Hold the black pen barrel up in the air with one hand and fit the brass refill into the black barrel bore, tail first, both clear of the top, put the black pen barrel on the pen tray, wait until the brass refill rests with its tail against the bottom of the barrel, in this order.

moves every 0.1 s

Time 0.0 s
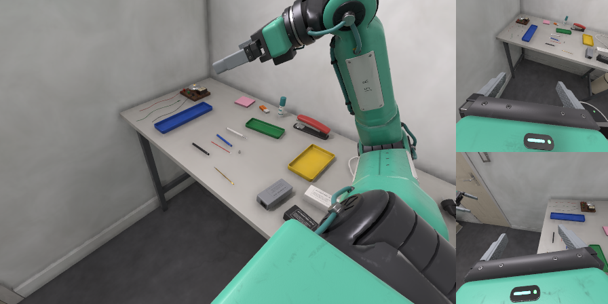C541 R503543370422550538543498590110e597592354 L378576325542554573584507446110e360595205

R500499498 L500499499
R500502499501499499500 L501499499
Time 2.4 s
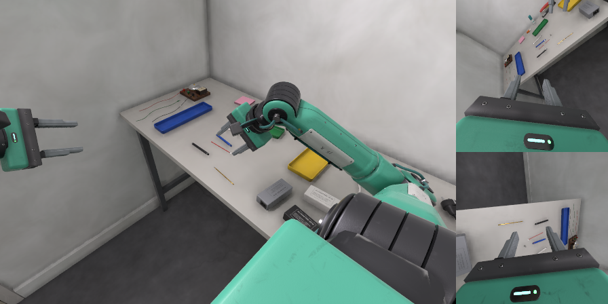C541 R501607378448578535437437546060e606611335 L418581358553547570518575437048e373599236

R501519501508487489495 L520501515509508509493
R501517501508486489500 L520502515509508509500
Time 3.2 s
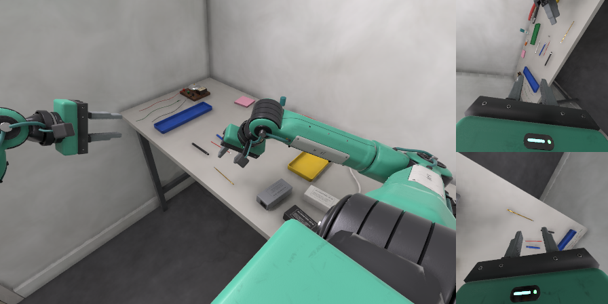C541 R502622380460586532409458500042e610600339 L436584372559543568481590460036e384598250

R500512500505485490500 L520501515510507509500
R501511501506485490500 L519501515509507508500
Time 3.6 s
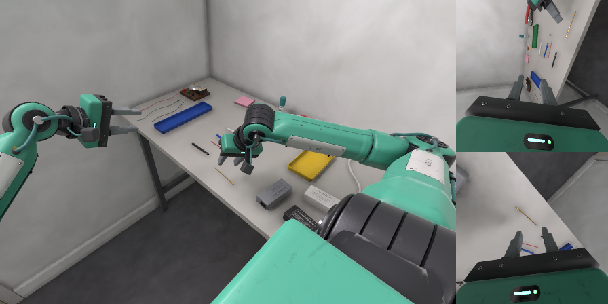C541 R502628380467589530407474475042e610591343 L445585379561541568466591476036e390598257

R501510499504485490500e495487510 L517502513509506508500
R501509499504485490500e495494508 L515501511508506507500
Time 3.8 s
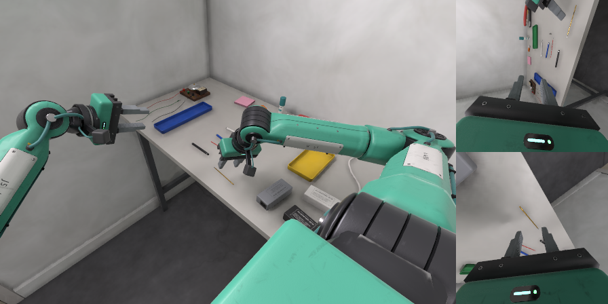C541 R502631380471591530408482464042e609588345 L448585382562540567460590484036e393597260

R501508500504484490500e493499507 L514500509507505506500
R501508499503484491500e491503506 L511500507505503505500
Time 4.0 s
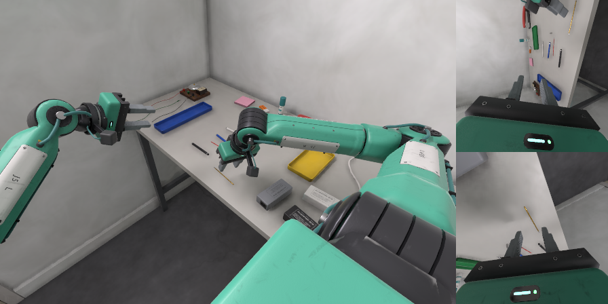C541 R502633381474592529413490452042e608587347 L451586385563540567455589489036e395597262

R501508499503485491500 L508500506504503504500
R501509499503488493500 L505499504503502502500
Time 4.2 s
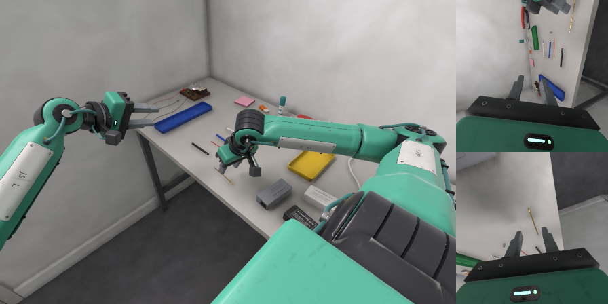C541 R502635381477593528418497443042e607587348 L453586386563539567453588493036e397596264

R500509499501493495500 L504498501502501501500
R500506498500496497500 L503499499
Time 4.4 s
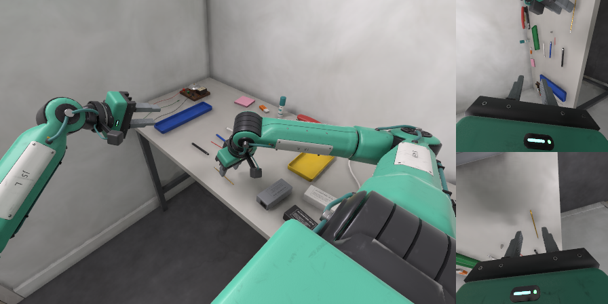C541 R502637381479594527421500439042e606589348 L454586387563539567452588494036e398596264

L501499499
R501499499
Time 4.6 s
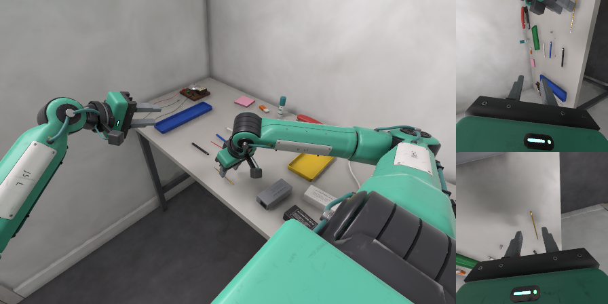C541 R502637381479594527421500438042e605589348 L454586387563539567452588494036e398596264

hold
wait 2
L500498498
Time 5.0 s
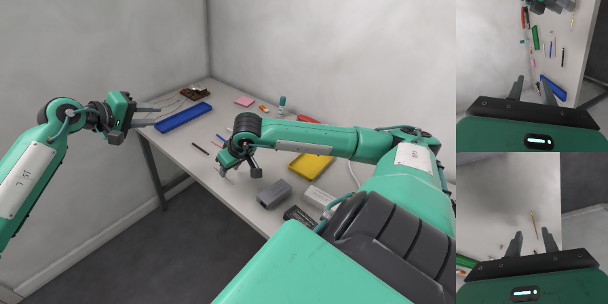C541 R502637381479594527421500438042e605589348 L454586387563539567452588494036e398596264

R500497498 L500497497
hold
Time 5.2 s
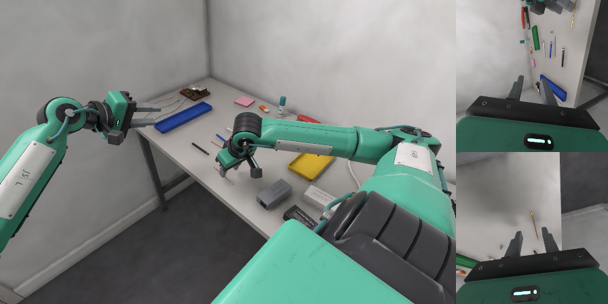C541 R502637381479594527421500438042e605589348 L454586386563539567452588494036e398596264

hold
L500499498
hold
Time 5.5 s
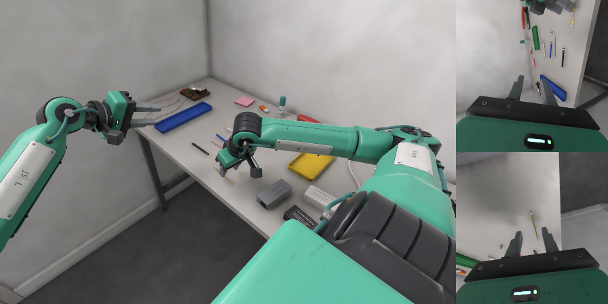C541 R502637381479594527421500438042e605589348 L454585386563539567452588494036e398596264

R500499498501500500482
R500501497
